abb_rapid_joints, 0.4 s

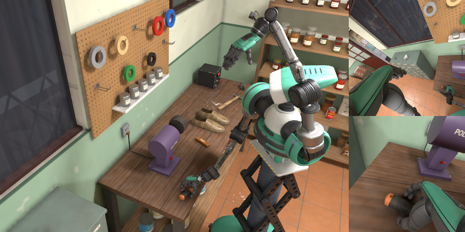R joints 6 12 -40 88 -29 -75 115, 444 -120 20, 32 17 -93, 48 -88 0, 54, tips 15 12 124, 23 81 125, 6 81 125, -10 40 66, -22 39 59. L joints 162 -1 -91 39 -65 115 -135, 298 -20 880, 0 0 -100, -100 0 0, 96, tips 15 12 123, 21 -106 124, 4 -106 125, -13 -107 122, -28 -104 102. Torso joints 418. Camera 912 980 1408, -26 -77 -57, -95 31 2
T_ROB_R: MoveAbsJ [5.7,12.2,-39.9,87.8,-29.0,-75.0,115.2], vmax, fine, tool0;
T_ROB_R: g_MoveTo 53.9;
T_ROB_R: Set_thumb [15.2,12.4,124.2];
T_ROB_R: Set_index [23.2,81.3,125.5];
T_ROB_R: Set_middle [6.5,81.3,125.0];
T_ROB_R: Set_ring [-10.1,40.3,66.1];
T_ROB_R: Set_little [-21.7,39.4,59.3];
T_ROB_L: MoveAbsJ [162.0,-1.5,-91.4,38.6,-65.1,115.0,-134.7], vmax, fine, tool0;
T_ROB_L: g_MoveTo 96.0;
T_ROB_L: Set_thumb [15.0,12.0,123.1];
T_ROB_L: Set_index [21.1,-105.6,124.2];
T_ROB_L: Set_middle [3.9,-106.2,125.3];
T_ROB_L: Set_ring [-12.6,-106.9,121.5];
T_ROB_L: Set_little [-28.2,-104.4,102.2];
Set_torso [418.2];

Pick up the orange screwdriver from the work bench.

T_ROB_R: MoveAbsJ [5.8,12.0,-39.8,87.1,-29.2,-74.5,115.3], vmax, fine, tool0;
T_ROB_R: g_MoveTo 53.7;
T_ROB_R: Set_thumb [15.3,12.3,124.9];
T_ROB_R: Set_middle [6.4,81.4,125.4];
T_ROB_R: Set_ring [-10.1,40.3,66.3];
T_ROB_R: Set_little [-21.5,39.2,58.8];
T_ROB_L: MoveAbsJ [161.9,-1.6,-91.4,38.4,-65.1,115.0,-134.8], vmax, fine, tool0;
